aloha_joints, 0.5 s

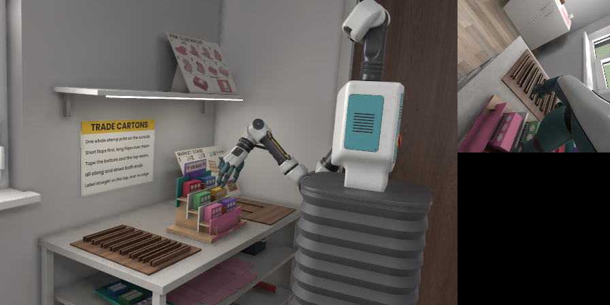R joints 24 4 111 42 -107 -69, 491 -152 226, 31 -3 -95, 9 100 0, 92, tips 15 -7 124, 23 100 126, 6 100 125, -10 40 66, -22 39 59. Torso joints 451. Base. Camera -155 1289 575, 41 -90 -15, -91 -42 6
[0.411, 0.073, 1.937, 0.724, -1.876, -1.211, 0.96, 0.015, -0.007, 0.124, 0.023, 0.100, 0.126, 0.006, 0.100, 0.125, -0.010, 0.040, 0.066, -0.022, 0.039, 0.059, 0.451, 0.000, 0.000, 0.000]

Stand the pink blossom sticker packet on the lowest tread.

done
